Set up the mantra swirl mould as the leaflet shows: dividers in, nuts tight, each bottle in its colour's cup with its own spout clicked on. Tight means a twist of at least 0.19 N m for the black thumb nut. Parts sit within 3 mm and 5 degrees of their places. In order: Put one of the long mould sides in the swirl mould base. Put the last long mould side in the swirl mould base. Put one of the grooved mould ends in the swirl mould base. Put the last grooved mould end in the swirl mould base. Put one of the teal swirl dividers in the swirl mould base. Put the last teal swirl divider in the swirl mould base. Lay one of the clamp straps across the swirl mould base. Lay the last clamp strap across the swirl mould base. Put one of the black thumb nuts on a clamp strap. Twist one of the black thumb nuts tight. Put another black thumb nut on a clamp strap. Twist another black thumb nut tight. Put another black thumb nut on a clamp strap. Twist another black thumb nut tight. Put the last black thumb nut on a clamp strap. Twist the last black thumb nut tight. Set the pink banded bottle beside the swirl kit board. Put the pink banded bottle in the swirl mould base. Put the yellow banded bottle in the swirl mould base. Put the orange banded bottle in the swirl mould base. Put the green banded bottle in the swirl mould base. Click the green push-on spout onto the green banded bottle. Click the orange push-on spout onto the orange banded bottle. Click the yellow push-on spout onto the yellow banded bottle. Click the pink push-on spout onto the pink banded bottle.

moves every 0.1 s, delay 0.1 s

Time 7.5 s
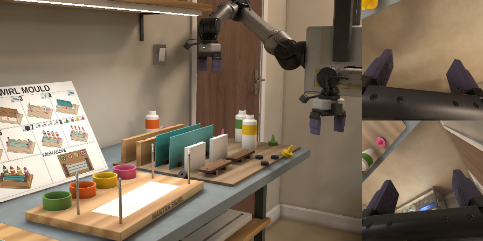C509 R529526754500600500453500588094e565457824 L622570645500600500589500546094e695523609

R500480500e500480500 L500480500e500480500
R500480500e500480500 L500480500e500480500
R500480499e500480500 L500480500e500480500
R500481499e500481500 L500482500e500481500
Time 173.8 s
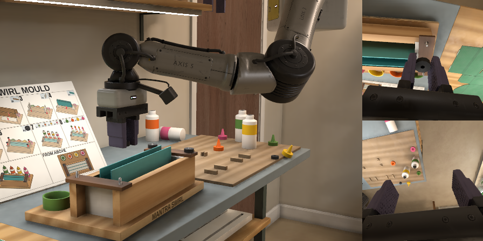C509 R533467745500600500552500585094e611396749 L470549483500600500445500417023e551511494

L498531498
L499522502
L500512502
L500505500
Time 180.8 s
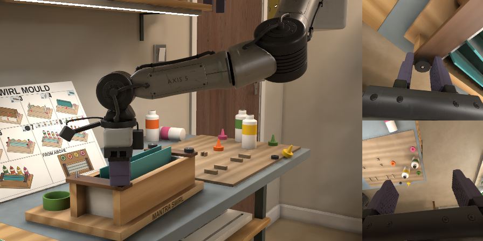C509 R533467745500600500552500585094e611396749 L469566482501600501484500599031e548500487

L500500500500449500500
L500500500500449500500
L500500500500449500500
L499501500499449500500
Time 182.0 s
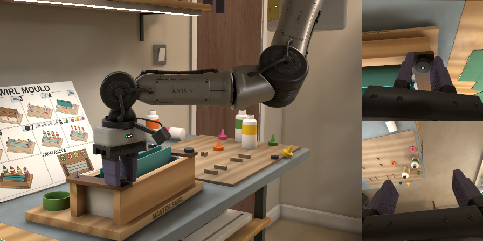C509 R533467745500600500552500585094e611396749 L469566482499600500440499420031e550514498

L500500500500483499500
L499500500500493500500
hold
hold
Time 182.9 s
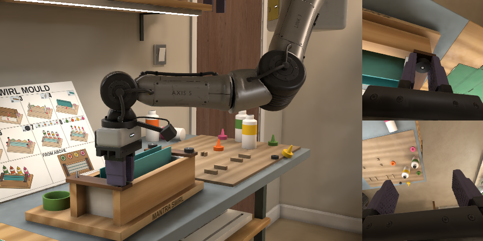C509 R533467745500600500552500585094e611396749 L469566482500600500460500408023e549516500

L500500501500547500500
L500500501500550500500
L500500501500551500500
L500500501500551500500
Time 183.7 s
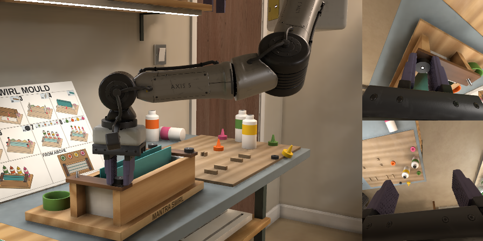C509 R533467745500600500552500585094e611396749 L469566482499600500404499527023e550507491

L501500501500551500500
L501500501500552500500
L501500501500551499500
L501500501500551499500
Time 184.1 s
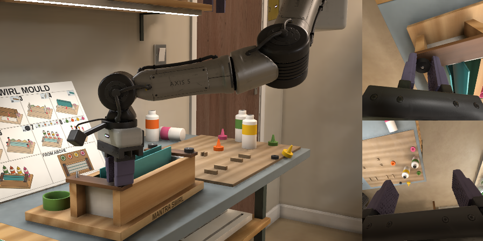C509 R533467745500600500552500585094e611396749 L469566482499600501451499587023e549503488

L501500501500551500500
L501500501500551500500
L501500501500552500500
L501500501500551500500
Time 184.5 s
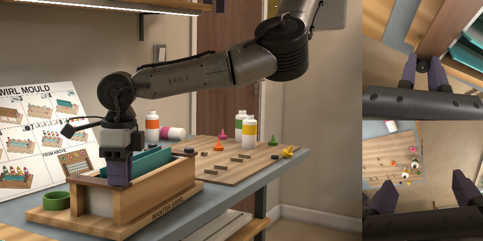C509 R533467745500600500552500585094e611396749 L469566482500600501526499597023e548499486

L501500501500551500500
L501499501500551500500
L501499500500551500500
L501499500500551500500
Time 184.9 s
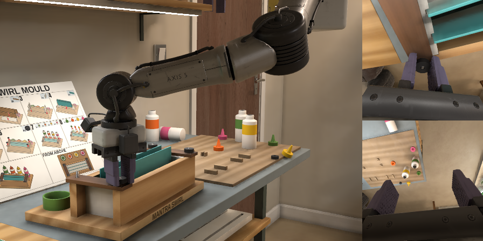C509 R533467745500600500552500585094e611396749 L469566482500600501586500550023e547496484

L501499500500552500500
L501499500500552500500
L501499500500551500500
L501499500500551500500
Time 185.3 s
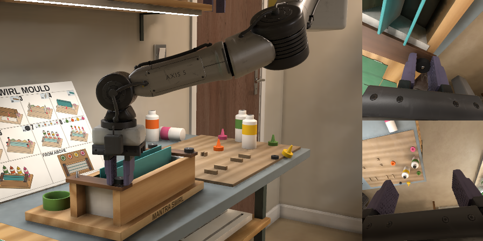C509 R533467745500600500552500585094e611396749 L469566482500600500597500475023e546494483

L500499500500550500500
L500499500500541500500
L500499500500529500510
L500499500500516500508
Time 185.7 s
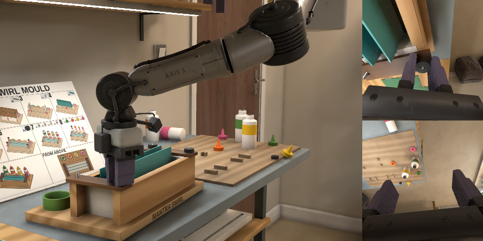C509 R533467745500600500552500585094e611396749 L469566482500600500557500418023e546492482

hold
hold
L500500500500498500500
L500500500500489500500
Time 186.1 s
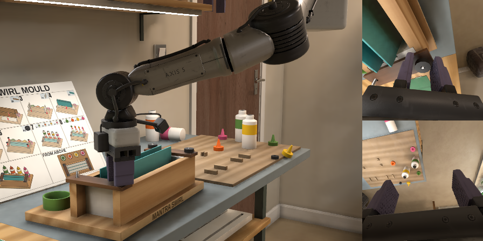C509 R533467745500600500552500585094e611396749 L469566482500600500544500410031e546491482

L500500500500477500500
L500500500500464500500e500500500
L500500500500454500500
L500500500500450500500
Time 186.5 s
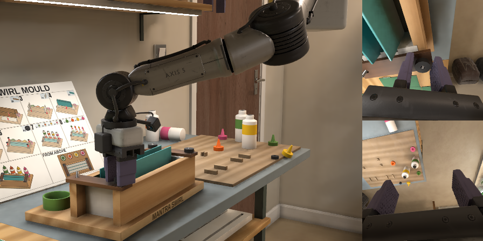C509 R533467745500600500552500585094e611396749 L469566483500600500571500430031e546492482

L501501500500449500500
L501500500500448500500
L500499500500448500500
L499500500500449499500
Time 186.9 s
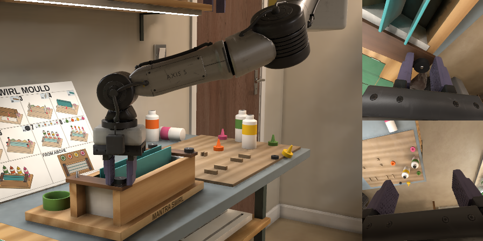C509 R533467745500600500552500585094e611396749 L469566482500600500600500500031e547494483

L500501500500449499500
L500500500499449500500
L500500500499449500500
L500500500500449500500
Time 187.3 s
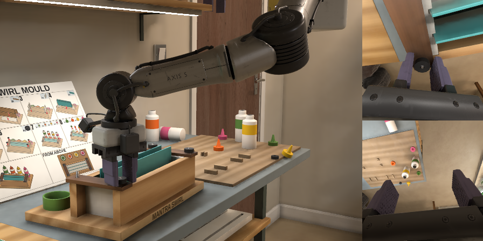C509 R533467745500600500552500585094e611396749 L469566482500600500571500570031e547496484

L500500500500449500500
L500500501500449500500
L500500501500449500500
L500500500500449500500
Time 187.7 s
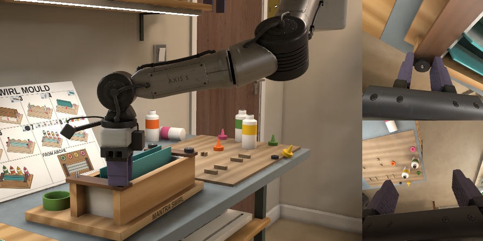C509 R533467745500600500552500585094e611396749 L469566483500600500501500600031e548500486

L500500500500449500500
L500500500500448500500
L500500500500448500500e501507505
L500501500500449500500
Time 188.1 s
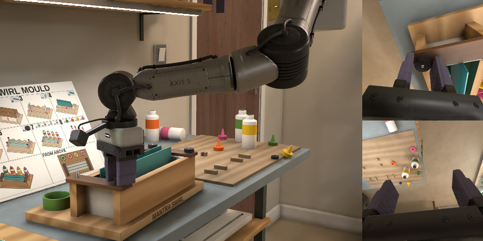C509 R533467745500600500552500585094e611396749 L469566483500600501430499571031e549504489

L500500499500449500500
L500500500500449500500
L500500500499449500500
L500500501499449500500
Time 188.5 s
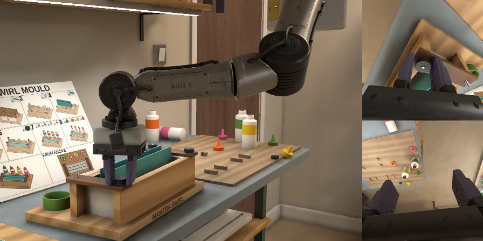C509 R533467745500600500552500585094e611396749 L469566482499600500400499502031e550507492

L500500500500449500500
L500500500500449500500
L500500500500451500500e498509510
L500500500500460500500
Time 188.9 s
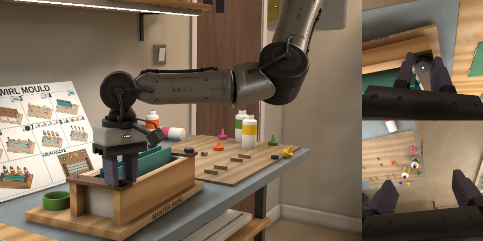C509 R533467745500600500552500585094e611396749 L469566482500600500428500431031e550513497

L500500499500470500483
L500501501500483500500
L500500500499493500500
hold
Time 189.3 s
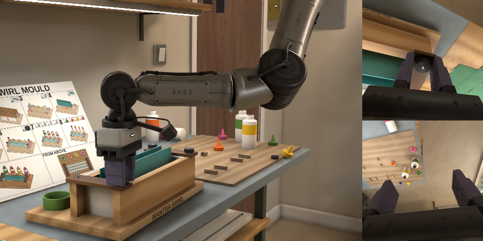C509 R533467745500600500552500585094e611396749 L469566482500600500467500406031e549516500

hold
hold
hold
hold
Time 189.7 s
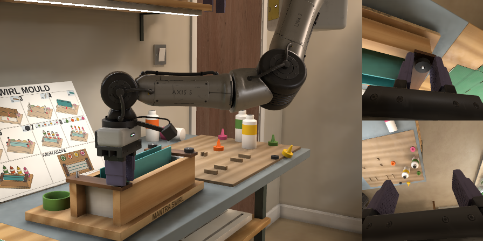C509 R533467745500600500552500585094e611396749 L469566482500600499468499405031e549516500

L500500501
hold
hold
L500500501501511500500
L500500501501524500500
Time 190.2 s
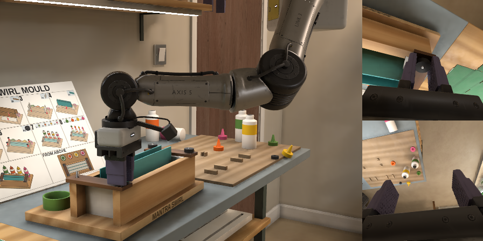C509 R533467745500600500552500585094e611396749 L469566482500600499466499406023e549516500

L500500501500537500500
L500500501500547500500
L500500501500551499500
L500500501500551499500
